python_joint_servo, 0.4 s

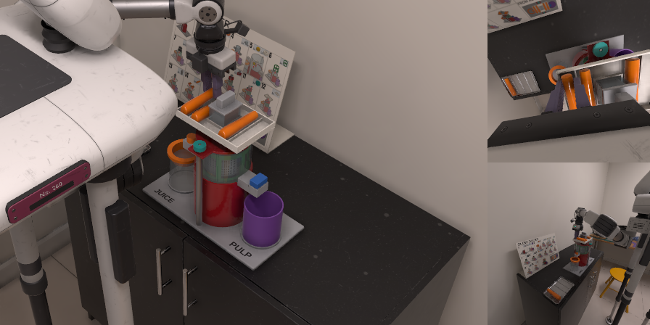R joints -80 111 69 124 65 92 -48, 603 74 312, 8 0 -100, -1 -100 0, 20. Torso joints 670. Base. Camera -380 -844 1267, 58 48 -66, 67 -74 5
arm.servo_j([-1.405, 1.930, 1.202, 2.170, 1.127, 1.601, -0.844])
arm.gripper.move(0.020)
torso.move(0.670)
base.move(0.000, 0.000, 0.000)

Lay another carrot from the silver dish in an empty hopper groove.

arm.servo_j([-1.405, 1.930, 1.203, 2.171, 1.128, 1.600, -0.845])
arm.gripper.move(0.035)
